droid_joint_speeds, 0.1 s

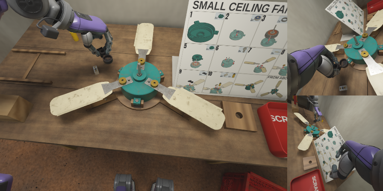R joints 96 104 -45 106 123 -80 -33, 364 -416 323, 0 -1 -100, 74 67 0, 16, tips 17 25 106, 17 69 108, 6 44 74, -10 40 66. L joints 138 61 -123 112 94 -35 -2, 501 183 130, 1 1 -100, -65 76 0, 13, tips 15 -33 124, 24 -62 126, 6 -60 125, -10 -43 56. Torso joints 408. Base. Head 6 61. Camera 159 6 470, 48 5 -88, 10 -100 0

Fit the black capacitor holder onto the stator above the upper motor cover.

[0.01, -0.01, 0.05, -0.02, 0.00, -0.04, 0.02, 0.83, 0.000, 0.000, 0.000, 0.000, 0.000, 0.000, 0.000, 0.000, 0.000, 0.000, 0.000, 0.000, -0.14, -0.11, 0.63, 0.64, -1.27, -0.82, 2.37, 1.00, 0.000, 0.000, 0.000, 0.000, 0.000, 0.000, 0.000, 0.000, 0.000, 0.000, 0.000, 0.000, -0.012, 0.000, 0.000, 0.00, 0.00, 0.00]
